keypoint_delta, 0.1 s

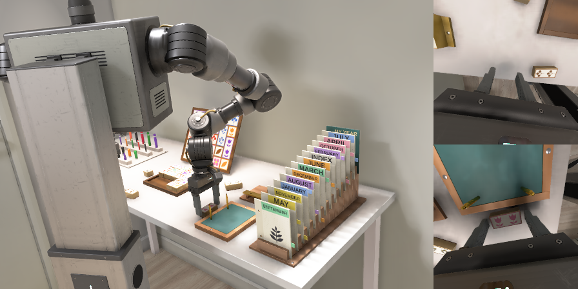R -96 623 1155, 0 100 0, -67 0 -74, 76. L -478 570 1432, 0 100 0, 64 0 -76, 44. Base. Camera 1452, -4 33 94, 99 11 0

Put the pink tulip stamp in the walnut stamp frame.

R499502501485500484515500516 L499500500
